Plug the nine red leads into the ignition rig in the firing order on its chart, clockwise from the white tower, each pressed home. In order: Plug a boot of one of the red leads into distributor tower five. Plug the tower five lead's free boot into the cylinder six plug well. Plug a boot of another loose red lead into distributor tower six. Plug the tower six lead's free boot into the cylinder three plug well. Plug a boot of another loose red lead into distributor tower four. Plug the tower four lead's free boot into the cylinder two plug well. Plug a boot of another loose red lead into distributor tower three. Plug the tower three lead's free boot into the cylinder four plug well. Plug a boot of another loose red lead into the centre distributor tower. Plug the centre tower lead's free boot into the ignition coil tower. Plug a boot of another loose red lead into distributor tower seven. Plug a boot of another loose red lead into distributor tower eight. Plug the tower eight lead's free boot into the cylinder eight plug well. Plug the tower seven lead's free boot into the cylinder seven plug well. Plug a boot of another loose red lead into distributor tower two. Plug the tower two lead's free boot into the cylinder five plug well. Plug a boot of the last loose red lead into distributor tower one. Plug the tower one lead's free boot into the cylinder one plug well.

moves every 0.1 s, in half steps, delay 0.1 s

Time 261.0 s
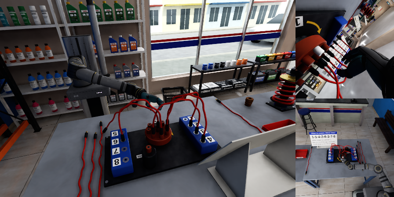C529 R505595393515511402599500515028t513519604i518560605m503559605e400559438

R498494502
hold
hold
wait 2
R494484517
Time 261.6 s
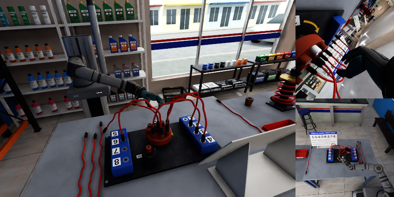C529 R505593393514511402599500515028t513519604i518560605m503559605e399557438

R490468539
R486446557e491436507
R486432559e493422513
R486424551e492422517
